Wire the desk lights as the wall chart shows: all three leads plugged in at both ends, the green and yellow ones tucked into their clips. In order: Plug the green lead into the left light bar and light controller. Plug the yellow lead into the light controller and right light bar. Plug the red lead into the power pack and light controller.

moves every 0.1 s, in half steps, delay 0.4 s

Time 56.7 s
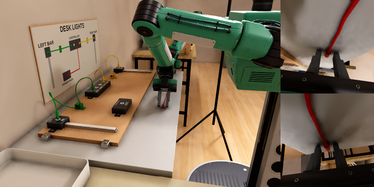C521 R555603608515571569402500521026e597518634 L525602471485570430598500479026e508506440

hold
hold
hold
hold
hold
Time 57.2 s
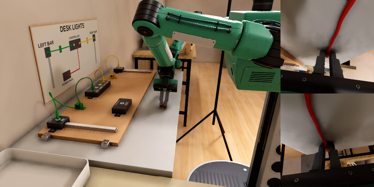C521 R555603608515571569402500521010e597518634 L525602471484570431598500478011e508506441

R500498500
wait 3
R501474498497500501500 L498478499504500500500e503480490
R501448498493500501500 L498452499507500499500e505456473
R504420497489500503500 L502420496511500497500e508442454
R501404494487500504500 L502402496515498497500e511434440
R486400484485504508500 L496400495521496499500
R468410470480510512500 L488412494525494499500
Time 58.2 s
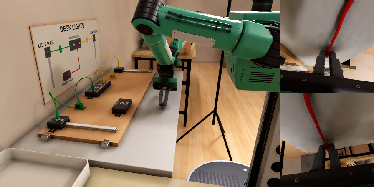C521 R554599608515572568402500521010e598517634 L524599471484572432598500478011e508505440

R442438452476516519500 L478440491530490502500
R420466436475522526500e449470480 L469468491534486504500
R412490427475526527500 L465494489536486505500
R412504427476526528500 L465508489536486505500
R413512428476526528500 L467512490533484506500
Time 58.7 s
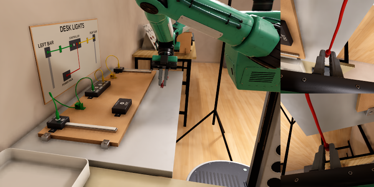C521 R550576604511583555403496526010e610510637 L523575471487584447598503481010e511488421

R412514427475526530500 L468512492533484506500e509520426
R412514427475526530500 L466514491535486507500e512524425
R411512429478526529500 L464512491535486507500
R409512428478526529500e440508469 L465512489535486507500
R409512428478526529500 L466512491533486506500
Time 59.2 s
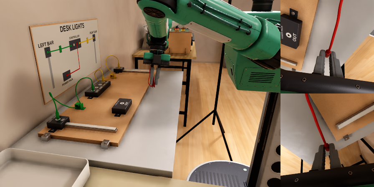C521 R525575584499594533416481551010e594506631 L513575468489596475599511498010e513489397

R409510428475526530500 L466510491533484506500
R408510430475526530500 L465510493535484507500
R409510432478526529500e443522462 L464508491535486507500
R409510432478526529500e446522461 L464508491535486507500
R410510431477526531500e447528459 L464508491535484507500
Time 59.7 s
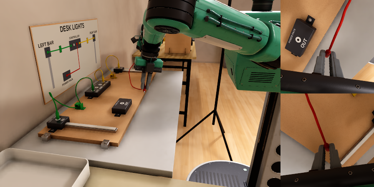C521 R500579565479597515438475574011e578508623 L502579466484599505598514517010e517497376

R409510432477526531500e445532454 L465508493533484506500
R410508435478524529500 L463506492533486506500
R411508436476524528500 L464506491535486507500
R411508436478526529500 L464506491535486507500
R417508439479524527500 L466504491530486507500
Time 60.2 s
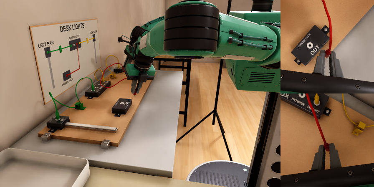C521 R474581545456590502466481592011e563514613 L492582464476591534593511535010e525509359

R435506453484520523500e462532451 L474504493524488506500e516520481
R457504471489514517500 L484502496518492505500
R475502483492508512500 L492498498510496503500
R487500491496504507500 L497498501506498501500
hold
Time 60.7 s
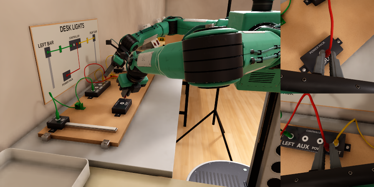C521 R450584527435576497491496599011e549524598 L481584461465576555587503550010e533519347

hold
hold
hold
hold
R504500505 L502496505
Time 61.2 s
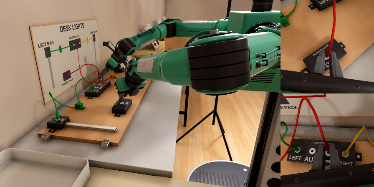C521 R444584523430571498497500600011e545528593 L479584461463571560585500553010e535522345

hold
L503498504
L504498502
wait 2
R503508499 L501506503
R505518496 L500514504
R505520496 L502518505
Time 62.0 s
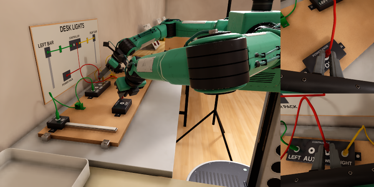C521 R444584524430571498497500600011e546528593 L479584461463571560585500553010e535521345

R503514499 L503516504
R502512501 L504512502
R503510499 L502508501
R504506502
R504504502 L504504502
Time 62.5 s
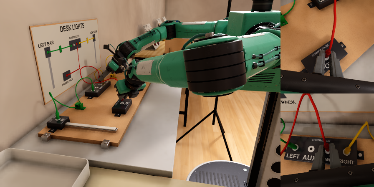C521 R445588523430571498497500600011e545530592 L479587462463571560585500553010e534523346

hold
hold
R504510502 L504510502
R504518502 L504518502
R504522502 L504524502
R504526502e497506494 L504526502
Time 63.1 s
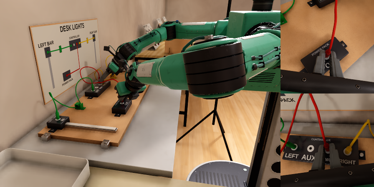C521 R445589523429570498497500600011e545531592 L479589462462570560585501553010e534524346

hold
L504518502
hold
hold
R504506502 L504508502
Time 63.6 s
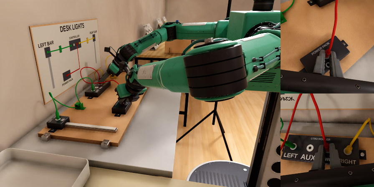C521 R445591523428570498497500600011e545532592 L479590462461569561585501553010e534525346

R504496502 L504498502
R504494502 L504496502
hold
hold
hold
hold
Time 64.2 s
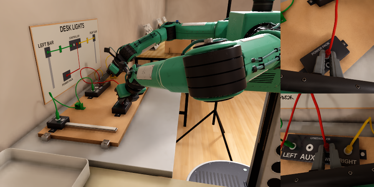C521 R445591523429570498497500600011e545532592 L479590462462570561585500553010e534525346

L504494502
hold
hold
L504496502
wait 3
R504496502499500502515 L504496502500500500515
R504494502 L505494498
R517484502 L511484488
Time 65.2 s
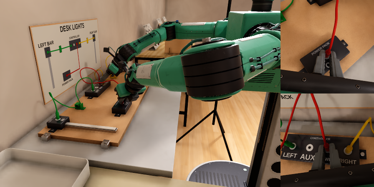C521 R445591523430571498497500600011e545531592 L479590462463571560585500553010e533525346

R531474500500500500503 L519472476500498500503
R542458502 L526458468
R551446502500500500514 L533446467500500500514
R558438496 L541438469
R560436493501500498518e515462519 L549434476500500500518
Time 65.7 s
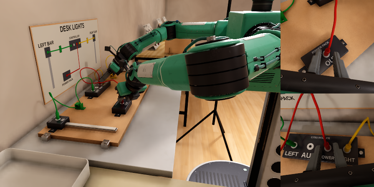C521 R447589523429571498497500600029e546531593 L480588460463571560585500553029e535524345

R556434491e513454514 L554434483
R553438489498500499507e512460511 L553438489500500500507
R542452493 L539452493
R529466497 L527466496
R518480496 L516480499
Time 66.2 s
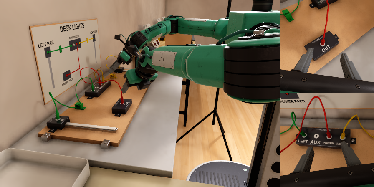C521 R461573522429571498497500600060e551523600 L491572451462571560585500553060e547521335

R510490498 L511488501
R505494498 L506492501
R504496502500500500503 L504496502500502500503
hold
L504498502500500500500
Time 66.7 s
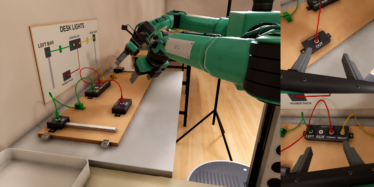C521 R469563520430571497497500600068e554516603 L499562449462571560585500553068e555520331

hold
L502498501
hold
hold
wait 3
L502500501
